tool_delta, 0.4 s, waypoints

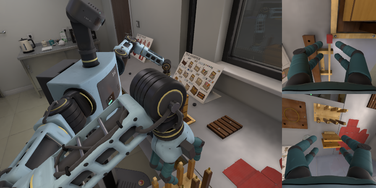R 62 348 228, 22 97 10, 79 -24 57, 59, tips 18 -38 131, 19 38 131, -19 38 131, -19 -38 131. L 146 683 1077, 0 100 0, -89 0 -46, 30, tips 19 23 131, 19 -23 131, -19 -24 131, -19 23 131. Base. Camera 753, -5 54 84, 100 9 0

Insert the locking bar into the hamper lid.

R500499500500500500500t500500500i500500500m500500500r500500500 L503501539500500499499t500501500i500500500m500500500r500500500 B500500500
